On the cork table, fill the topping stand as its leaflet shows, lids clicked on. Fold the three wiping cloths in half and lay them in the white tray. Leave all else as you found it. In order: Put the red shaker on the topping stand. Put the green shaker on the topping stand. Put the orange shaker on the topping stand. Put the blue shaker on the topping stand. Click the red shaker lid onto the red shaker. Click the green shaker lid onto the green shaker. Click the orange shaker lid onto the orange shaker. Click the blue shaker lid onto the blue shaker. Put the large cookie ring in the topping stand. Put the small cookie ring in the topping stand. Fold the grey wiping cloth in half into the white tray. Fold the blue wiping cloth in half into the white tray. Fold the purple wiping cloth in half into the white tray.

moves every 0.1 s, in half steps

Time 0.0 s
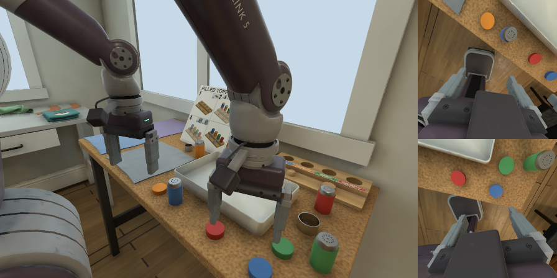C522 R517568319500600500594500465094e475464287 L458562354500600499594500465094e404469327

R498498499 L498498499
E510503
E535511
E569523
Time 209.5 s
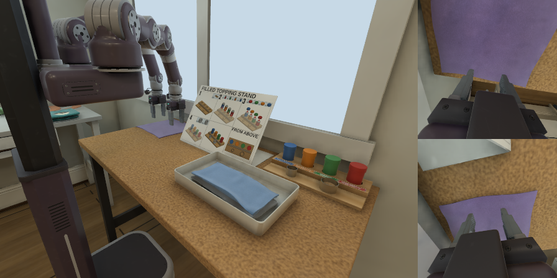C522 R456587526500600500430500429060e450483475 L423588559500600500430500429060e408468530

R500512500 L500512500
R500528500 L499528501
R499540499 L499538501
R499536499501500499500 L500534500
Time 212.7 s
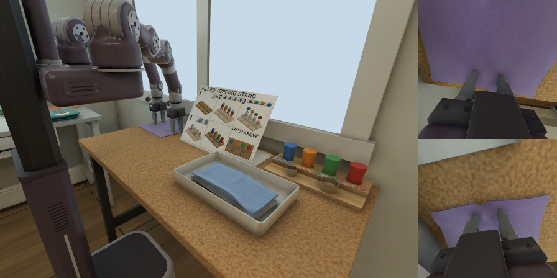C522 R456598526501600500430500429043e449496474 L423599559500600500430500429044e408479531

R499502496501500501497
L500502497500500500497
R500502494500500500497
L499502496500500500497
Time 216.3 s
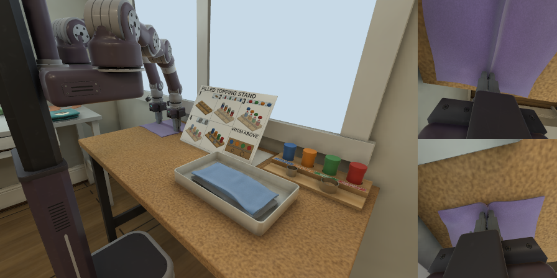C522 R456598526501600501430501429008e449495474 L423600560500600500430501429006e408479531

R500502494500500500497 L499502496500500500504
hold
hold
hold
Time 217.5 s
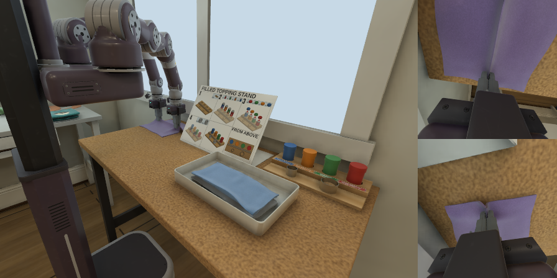C522 R456591526500600501430501429005e450489474 L423593559501600501430501429005e408474531

R500434494499502499500 L499434496
R500434494 L499432496499498501500
R500434494 L499432496
R499434493501500499500 L497434494500500500500
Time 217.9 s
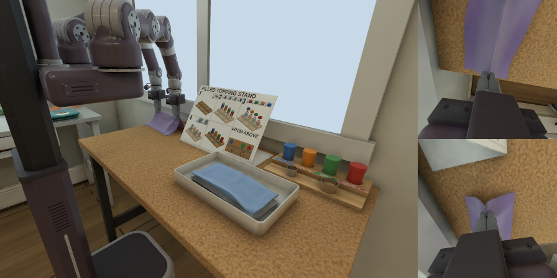C522 R456578526501600501429501429005e450475474 L423579559500600500430500428005e407462529

R496434493503500497500 L496434493503500497500
R493436490503500494500 L492434491504500496500
R492436489504500493500 L490434490506500494500
R490436487506500494500 L490436487506500494500
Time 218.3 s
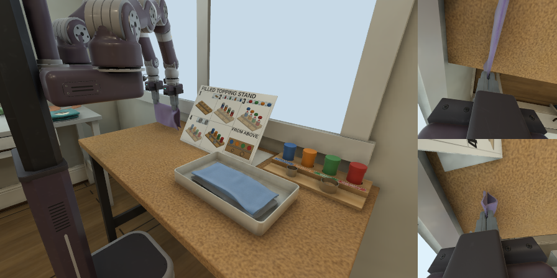C522 R454565524504600504430506429005e448461472 L421566558504600504430505429005e404449525

R492438486506500494500 L492438486507500493500
R493440487504500493500 L490438487507500493500
R493450490504500493500 L492450489506500494500
R496464493 L494464491
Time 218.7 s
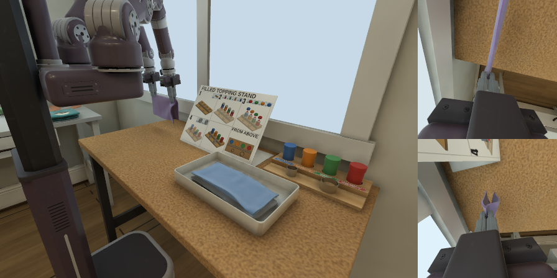C522 R453554522508599508430512430005e445449468 L419555555508599508431511429005e400438519

R499482496501500499500 L497482494
hold
hold
hold
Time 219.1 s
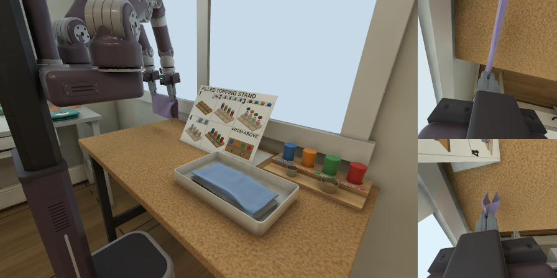C522 R453553522508599508430512430005e445448467 L419554555508599508431511429005e399436518

L499496499501500499500
R499496496501500499500
L500498497
R500498497
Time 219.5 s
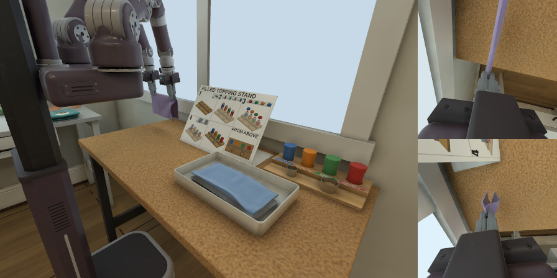C522 R453552522509599509430512430005e444447467 L419554555509599508431512429005e399436518

hold
hold
hold
hold
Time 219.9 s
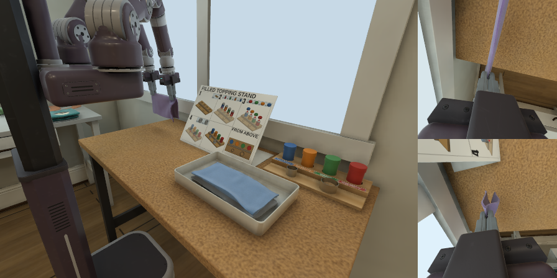C522 R453553522509599508430512430005e444448467 L419554555508599508431512429005e399436518

hold
hold
hold
hold
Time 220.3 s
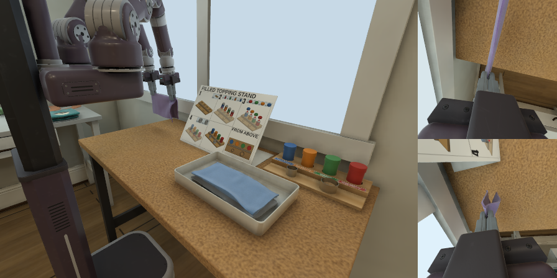C522 R453553522509599508430512430005e444448467 L419554555508599508431512429005e399436518

B499499500
B495495500
B488488500
B479481500
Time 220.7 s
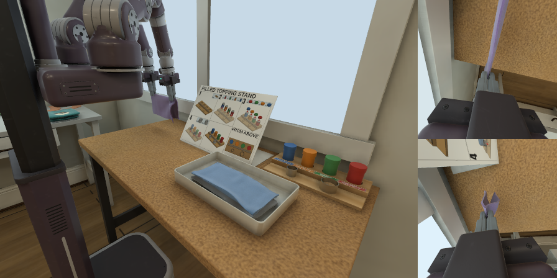C522 R453553519509599508430512430005e444447464 L419554552509599508431511429005e399436515

B471473500
B465467500
B459461500
B454457500
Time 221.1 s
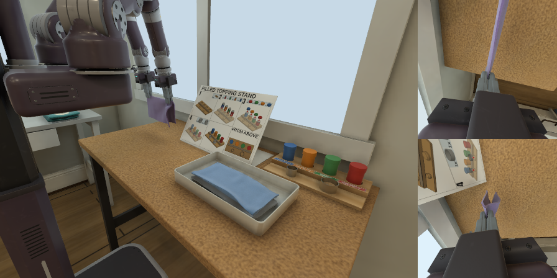C522 R452552497509599508430512430005e444447445 L419554530508599508431512429005e399435496

B451454500
B450453500
B450452500
B450452500
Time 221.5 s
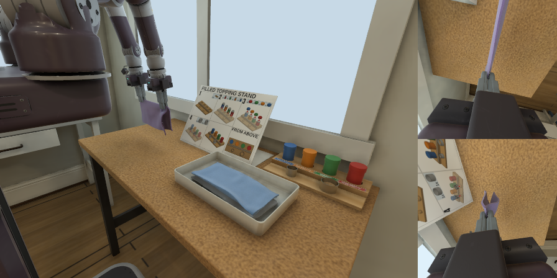C522 R452552468509599508430512430005e443447416 L418554501509599508431512429005e398436468

B452454500
B456459500
B461463500
B468469500
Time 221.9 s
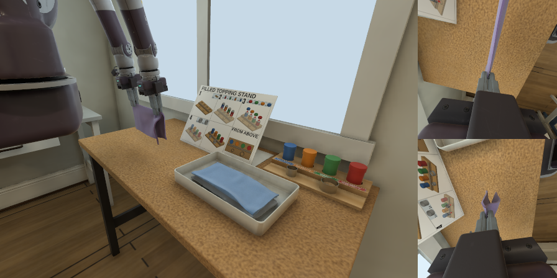C522 R451552443509599509430512430005e443448391 L418554476509599508431512429005e398436442

B475476500
B482483500
B490491500
hold
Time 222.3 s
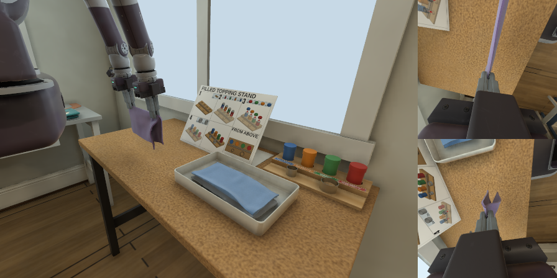C522 R451552434509599509430512430005e443448380 L418553467508599509431512429005e398436431

hold
hold
hold
hold
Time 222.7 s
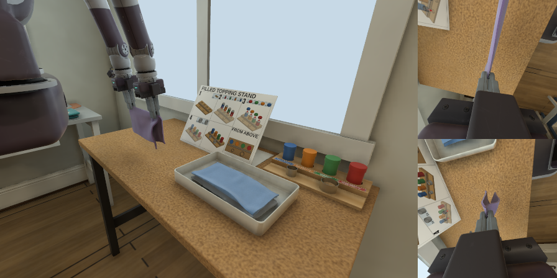C522 R451553435509599508430512430005e443448380 L418554469509599508431512429005e397436431

hold
hold
hold
hold
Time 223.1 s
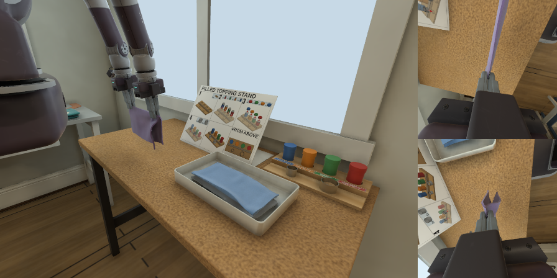C522 R451553435509599508430512430005e443448380 L418554468508599508431512429005e397436431

hold
hold
hold
R517498486 L519498488
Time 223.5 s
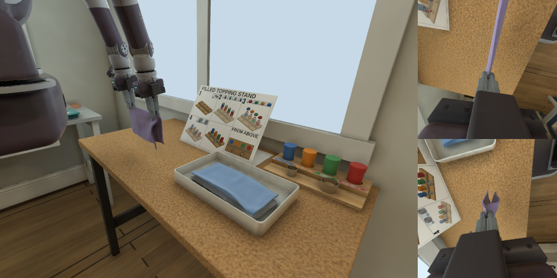C522 R451552435509599508430512430005e443448380 L418554468509599508431512429005e397436431

R537498478501500499500 L537498478501500499500
R559496466 L559496466
R571496459501500499500 L573494460503500497500
R579496455 L580494456
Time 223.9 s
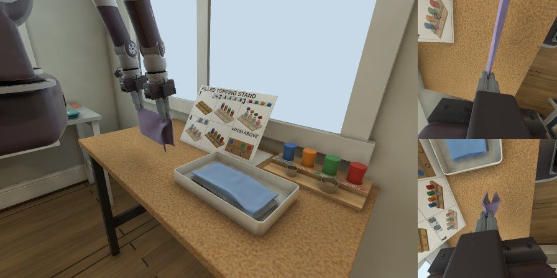C522 R464552428509599510430513430005e449444377 L431554461509599510431513429005e404436427

R580496456501500496500 L579496455
R580496456 L579496455503500497500
R577496456 L579496457
R577496456503500497500 L580496456
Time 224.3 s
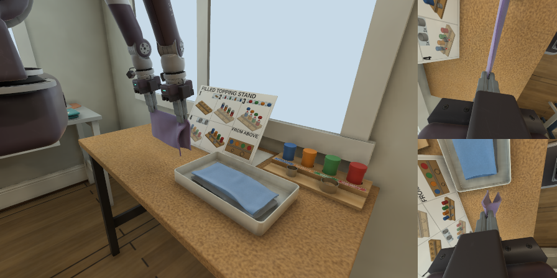C522 R480552419511599510430515430005e459441373 L447553452510599511431515429005e414436420

R579498455 L580496456501500496500
R580498456 L580496456
R579496458500500497500 L580496456
R577496456501500496500 L580496456503500497500
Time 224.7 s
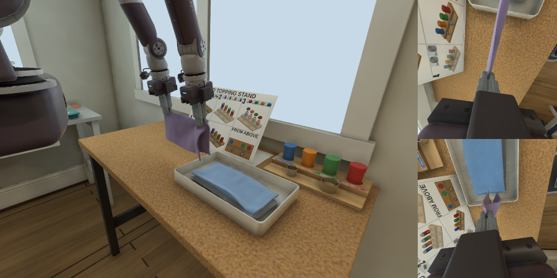C522 R497552410512599512431516430005e469439368 L463553443511599512431516429005e423438414

R577496456 L579494457
R579496457503500497500 L579496457503500497500
R579496457 L580496459
R579496457 L579496457501502496500
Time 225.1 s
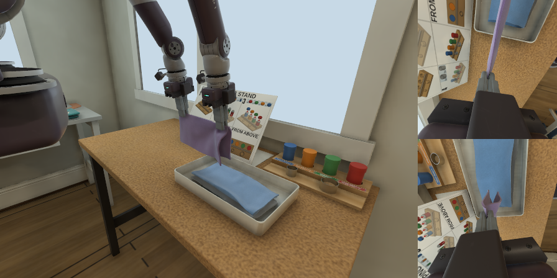C522 R513551402512598513431518430005e479439362 L480553434512598513431518430005e431442406

R576496457501502496500 L579496457501500496500
R576496457 L579496457501500496500
R576498457503500497500 L577496459503500497500
R577500459 L578498460
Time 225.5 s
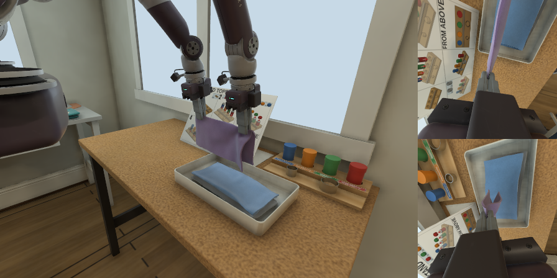C522 R530551393514598515431520430005e488441355 L496552426513598515431520430005e438449400

R578504463 L578502463501500496500
R578512466500500497500 L580512467501500496500
R575518472 L575520472
R560518478 L560520478
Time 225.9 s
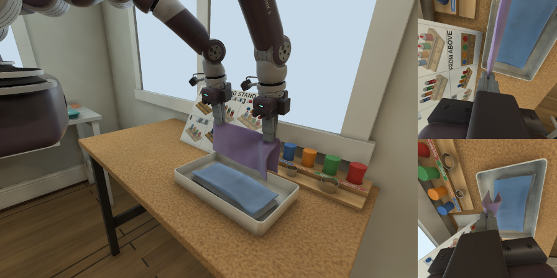C522 R546554386514598515431520430005e497447350 L512556418514598515431520430005e445461395

R538514485 L540514487
R517504492 L519504493
hold
hold
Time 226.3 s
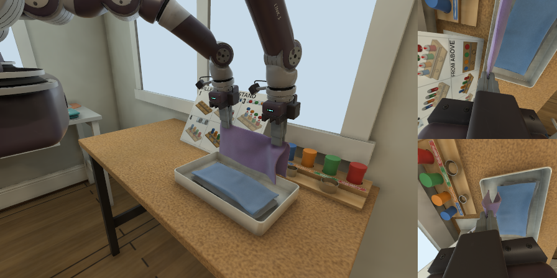C522 R550556384515598515432521430005e500451348 L517557417515598515431521430005e448468393

R496498501
L497500500
hold
L497498500
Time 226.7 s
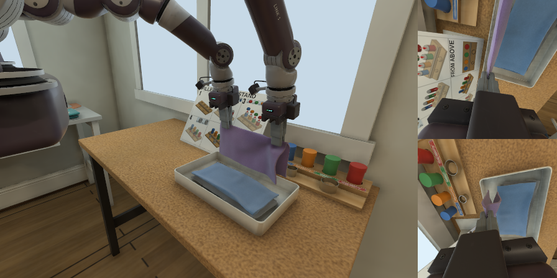C522 R550556384514598515431521430005e500451348 L517557417515598515431521430005e448469393

R496498501
hold
hold
hold
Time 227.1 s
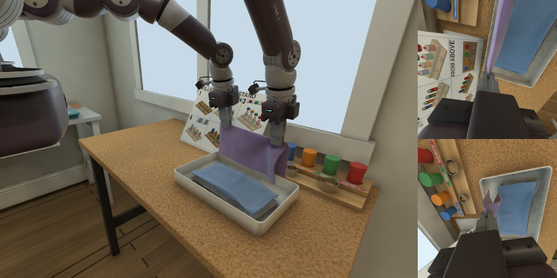C522 R550556385515598515431521430005e500451349 L517557417515598515431521430005e448469393

R497496500
hold
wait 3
R497504500 L499504501
R497510503 L499510504
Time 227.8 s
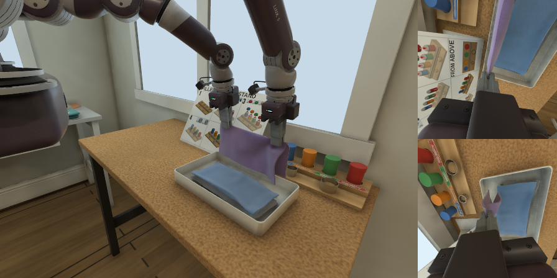C522 R550557385514598515431521430005e500451349 L517558417514598515431521430005e448469394

R499516504 L499516504
R497518503501500499500 L499518504
R493520498 L494520500
R492516494503500497500 L490518496501500499500
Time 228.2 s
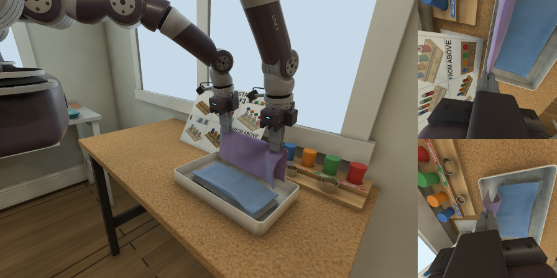C522 R550561385515598515432521430005e501454349 L517562418514598515432521430005e448473394

R487514490503500497500 L487516490503500497500
R485510487503500497500 L485512487504500496500
R483508486504500496500 L483510486504500496500
R482508484504500496500 L482508484504500496500
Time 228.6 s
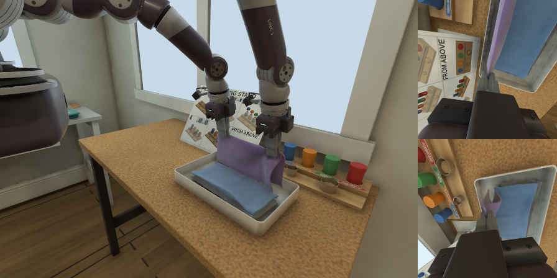C522 R547564382517597518432525431005e501454349 L514565415517597518432524431005e448470392

R482506484504500496500 L482506484503500497500
R483504486 L482504484503500497500
R487504487503500497500 L485504487503500497500
R490502490 L489502491
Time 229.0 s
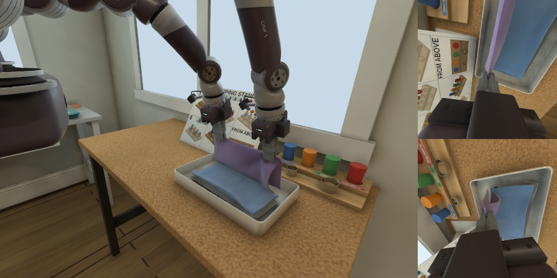C522 R544565380519596520433527431005e501452348 L511567412519596520433527431005e447467390

L493500496
R496498499
hold
hold
hold
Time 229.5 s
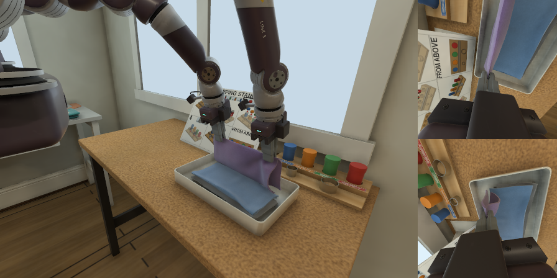C522 R544566379519596520433527431005e501452347 L511567412519596519433527431005e447466390

L497496500501500499500
R494496500501500499500 L494496500
L493498501
hold
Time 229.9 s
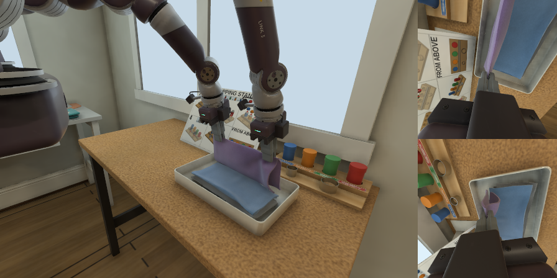C522 R544565379519596520433528431005e500452347 L510567412519596520433527431005e447466390

hold
hold
hold
hold
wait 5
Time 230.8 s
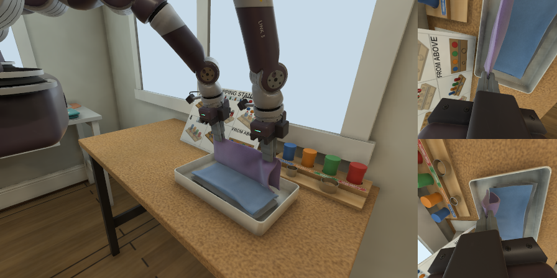C522 R544565379519596520433528431005e500452347 L510567412519596520433527431005e447466390

R494500497501500499500 L494500497500500497500
R490502493503500497500 L492502491501500496500
R486506488504500496500 L487504487504500496500
R486508486503500494500 L485508484504500496500
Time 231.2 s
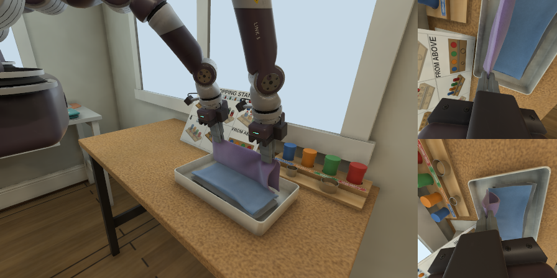C522 R542566378520595522433530432005e500452346 L509568411521596521433529432005e447465389

R486510483503502494500e497504494 L485508484506500494500
R483512483 L483512486504502496500
R483514483503500497500 L485514487504502496500
R483514486 L485514487503500497500
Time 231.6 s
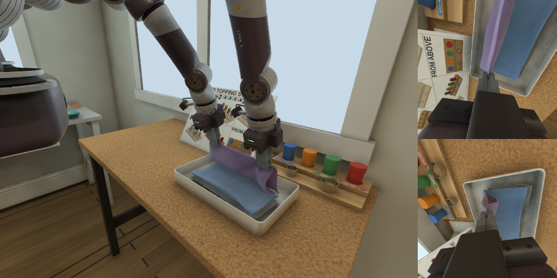C522 R540569375523594523434533433005e498454344 L507571408524594524434533433005e446464387

R483514486503500497500 L486514486503500497500
R483516486503500497500 L486514488503500497500
R486512488503500497500 L489512491
R489508494 L490508493501500499500
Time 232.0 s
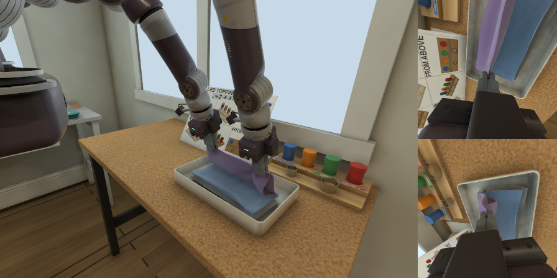C522 R538573372525594525434535433005e494458341 L504574405525593525434536434005e446465385

L493504496
R496500499
hold
hold
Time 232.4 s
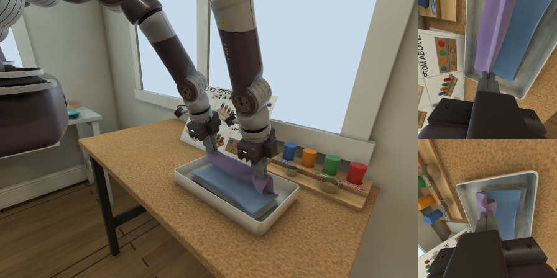C522 R537573372525594525434535434005e493459340 L504575405525593525434536434005e446465384

R493502496500500497500 L493502496
R489510491 L490508493501500499500
R486516488503500497500 L486516488
R483520486 L483520486501500496500
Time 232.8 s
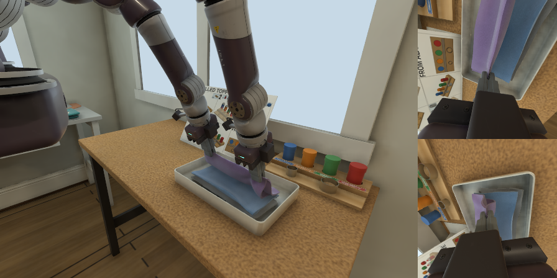C522 R535576370526593526435537434005e491461338 L502577403525593526434536434005e446467384

R482522484 L482524484
R482522484500500497500 L482524484e504514490
R482522484 L483524483501498499500
R483522486 L482526484
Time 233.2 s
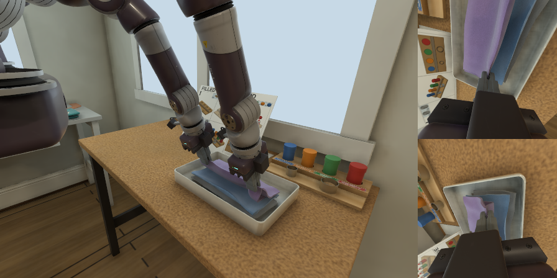C522 R532581367527593526435537434005e487467335 L499583400526593527435538434005e446470381

R482524484501500499500 L483524486
R482524484 L483524486
R483524486 L485524484
R483524486 L483524486
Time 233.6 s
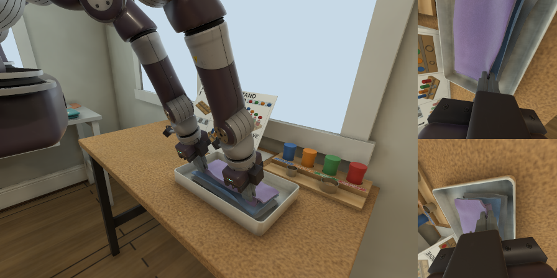C522 R529587364527593527435538434005e483473332 L496588397526593527436538434005e445474379

R486520488 L486520488
R489512491 L489512491
L493506496
hold
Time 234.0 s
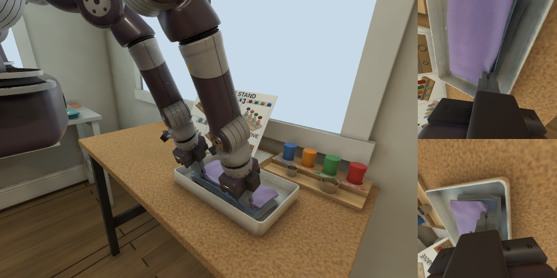C522 R527590363527592527435538434005e481476331 L494591395526593527436538434005e444477378

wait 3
R499498499
hold
R500500500
hold
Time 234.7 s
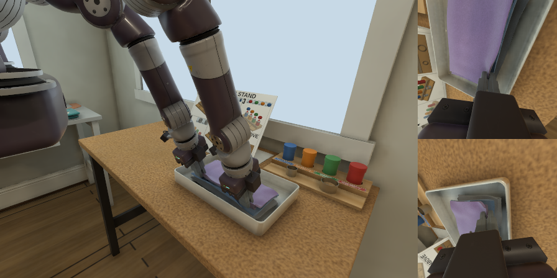C522 R528590363527592527435538434005e481476331 L494591395526593527436538434005e444477378

L497498500
hold
R497498500
R497498500500500500513 L497498500500500500513
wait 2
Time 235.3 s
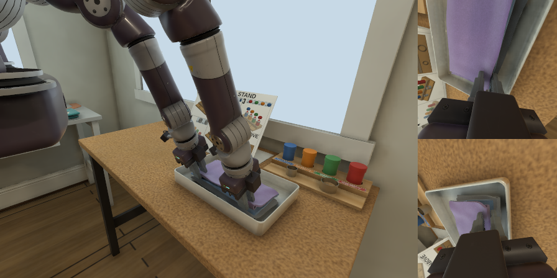C522 R528590363527593527435538434018e481476331 L494591395526593527435538434018e444477378

hold
hold
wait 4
R494486497 L494486497
R490472493499500501500 L490472493499502501500
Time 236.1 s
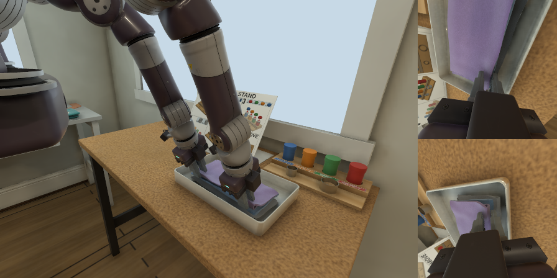C522 R527588362527593527435538434018e481475331 L494589395526593527435538434018e444476378

R487456490497500503500 L486456488496502504500
R487446490496500507500 L486448488494500506500
R492442494490500513500 L487444493490500510500
R496444496486500514500 L492444497486500514500
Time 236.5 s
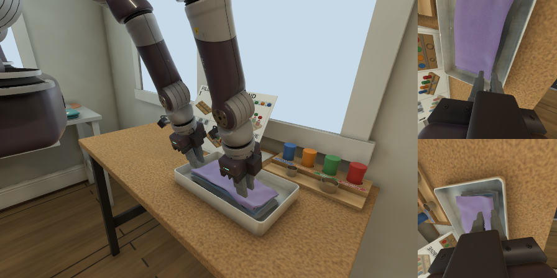C522 R526577360521595522433531432018e485463332 L492579393522595522433531432018e445465378

R497452500486500514500 L496452501486500514500
R499460501487500513500 L496464499487500513500
R497466500488500511500 L494468497488500511500
R494468500491500508500 L496468499490500510500
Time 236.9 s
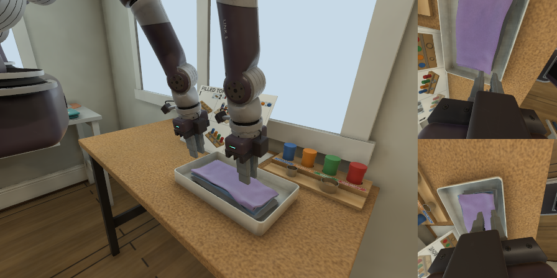C522 R526569360514598514431519430018e496449340 L492571393514598514431519430018e445456381

R493470501494500508500 L496470499491500508500
R493478498493500507500 L496476499493500507500
R493490496e503494506 L496486499
L499494499
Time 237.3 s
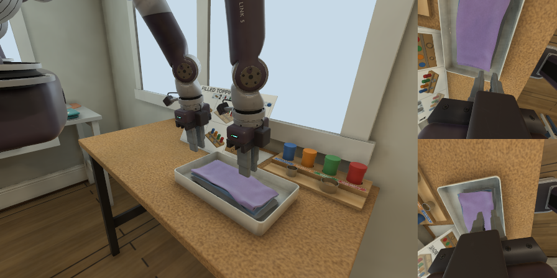C522 R526566360510599510431514429018e500443343 L492568393510599510431514429018e445453383

hold
hold
hold
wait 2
L499500501
